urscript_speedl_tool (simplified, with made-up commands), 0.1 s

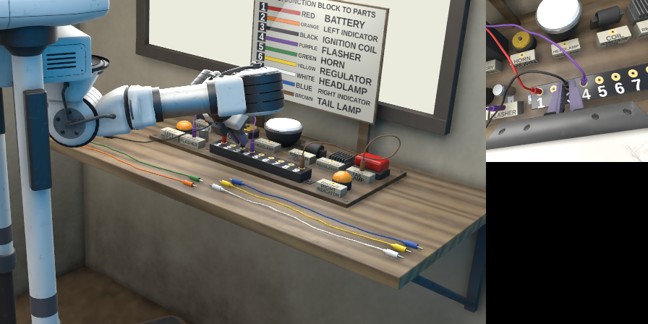R 28 662 1889, 41 76 51, 78 0 -63, 10. Base. Camera 727, 2 36 93, 100 -5 0

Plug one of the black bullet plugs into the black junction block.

speedl(in_tool([-0.016, 0.000, 0.019, 0.00, 0.00, 0.00]), a=5)
rq_move(255)
set_base([0.000, 0.000, 0.00])
